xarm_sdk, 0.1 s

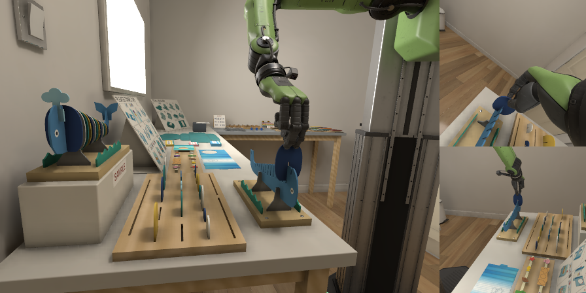R 411 -424 178, 8 5 -100, 88 46 9, 0, tips 14 41 123, 22 56 125, 3 54 125, -10 40 66. Base. Camera 904 -457 250, -96 -22 -18, -23 97 3
arm.set_servo_cartesian([411.1, -423.9, 177.5, 174.6, -0.6, 117.8])
arm.set_gripper_position(0)
arm.move_thumb(14.5, 41.3, 123.1)
arm.move_index(22.1, 55.7, 124.6)
arm.move_middle(3.4, 54.1, 125.1)
arm.move_ring(-9.8, 40.3, 66.2)
base.move(0.0, 0.0, 0.0)

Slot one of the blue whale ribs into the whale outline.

arm.set_servo_cartesian([411.9, -423.9, 172.5, 174.6, -0.6, 117.9])
arm.move_thumb(14.9, 51.2, 119.4)
arm.move_index(21.6, 51.4, 123.1)
arm.move_middle(4.1, 49.7, 122.9)
arm.move_ring(-9.8, 40.3, 66.3)
